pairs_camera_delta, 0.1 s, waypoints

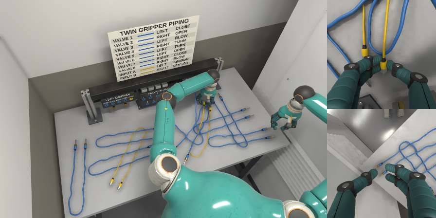R 545 82 1083, 0 59 81, -93 -29 21, 15, tips 0 -17 146, 12 15 146, -12 15 146. L 246 -33 1371, -2 58 82, -98 -15 8, 7, tips 0 17 145, 12 -6 146, -12 -7 146. Base. Camera 1128, 2 -58 -82

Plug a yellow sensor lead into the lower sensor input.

R: position x=+0 y=+0 z=+0 rotation rx=+0.3 ry=-0.6 rz=+0.3 grip=-1 thumb thumb_x=+0 thumb_y=+0 thumb_z=+0 index index_x=+0 index_y=+0 index_z=+0 middle middle_x=+0 middle_y=+0 middle_z=+0 | L: position x=+1 y=-36 z=-50 rotation rx=+6.3 ry=+0.4 rz=-0.7 grip=-7 thumb thumb_x=+0 thumb_y=-15 thumb_z=-6 index index_x=+0 index_y=+10 index_z=-5 middle middle_x=+0 middle_y=+12 middle_z=-5 | base forward=+0 left=+0 turn_left=+0.0
